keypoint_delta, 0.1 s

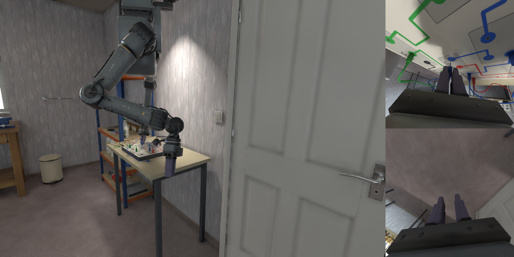R -93 358 772, -7 95 -31, 24 32 92, 25. L -439 472 1654, -2 78 -63, 100 0 -3, 11. Base. Camera 1355, 0 20 98, 100 -2 0

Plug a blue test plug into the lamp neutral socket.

R500500500 L501509501490500499511500499 B500500500
